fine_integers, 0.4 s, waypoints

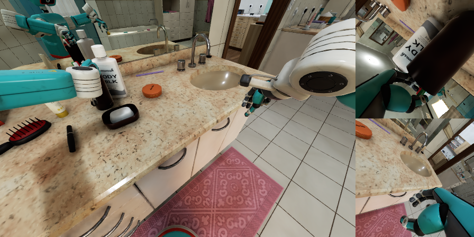R 383 -131 957, 2 14 -99, 98 -19 -1, 24, tips 10 14 82, 16 48 83, 4 47 83, -7 27 44, -14 25 39. L 473 365 979, 25 95 -17, -97 26 1, 13, tips 10 -17 83, 16 -41 83, 4 -40 83, -7 -28 37, -14 -27 34. Camera 139 11 1145, 70 9 -70, 13 -99 0
38316,-13124,95655,-23443,-19341,-1630,2416,1005,1384,8187,1559,4834,8276,405,4747,8260,-674,2655,4351,-1392,2541,3939,47338,36454,97852,-11183,14643,9532,1321,1001,-1746,8297,1646,-4071,8349,433,-4042,8265,-705,-2789,3746,-1415,-2711,3413

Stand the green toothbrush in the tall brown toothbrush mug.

38337,-13112,95648,-23445,-19344,-1627,2412,1017,1383,8189,1572,4869,8233,401,4705,8258,-680,2672,4355,-1400,2578,3864,47312,36379,97868,-11183,14645,9533,2025,1001,-1546,8197,1546,-4571,8249,429,-4589,8272,-693,-2594,4163,-1336,-2526,3768
